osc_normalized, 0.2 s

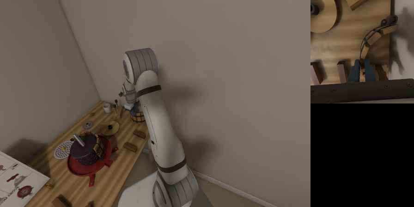R 595 -17 116, 0 0 -100, 62 -79 0, 10. Base. Camera -3 112 765, 65 -34 -68, -46 -89 0

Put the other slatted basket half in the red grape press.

[-0.002, -0.005, 0.060, 0.000, 0.000, 0.000, 1.00, 0.000, 0.000, 0.000]
